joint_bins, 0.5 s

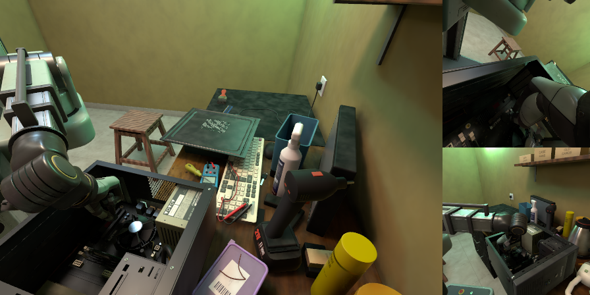R joints 90 87 61 61 23 -112 -148, 111 -440 77, 8 -11 -99, 50 86 -6, 0, tips 15 39 124, 17 57 124, 7 45 63, -10 43 56. Torso joints 558. Camera 135 -865 523, 48 66 -58, 82 -58 2

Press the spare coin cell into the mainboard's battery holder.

127 116 131 131 128 134 123 0 128 128 128 128 128 128 128 128 128 128 128 128 128
